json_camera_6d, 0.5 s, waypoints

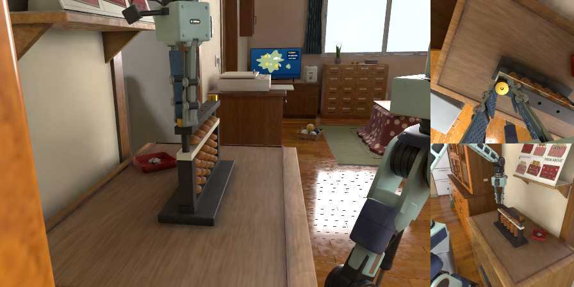R -54 -56 634, 1 96 27, -52 -22 82, 25. Base. Camera 339, -2 -96 -27
{"arm": {"position": [-0.054, -0.056, 0.634], "rotation": [-0.853, 0.154, -0.498, -0.521, -0.225, 0.823], "gripper": 0.025}, "base": [0.000, 0.000, 0.000]}

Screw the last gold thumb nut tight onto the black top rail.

{"arm": {"position": [-0.055, -0.056, 0.634], "rotation": [-0.852, 0.152, -0.501, -0.524, -0.229, 0.821], "gripper": 0.037}, "base": [0.000, 0.000, 0.000]}
